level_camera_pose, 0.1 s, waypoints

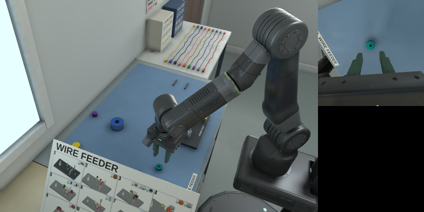R 62 765 635, 0 100 1, -82 0 57, 38. Base. Camera 1688, 4 64 77, 100 -7 0
R516691409500600501418500557038 B500500500

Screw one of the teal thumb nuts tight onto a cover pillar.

R514694407499600500416499554038 B500500499
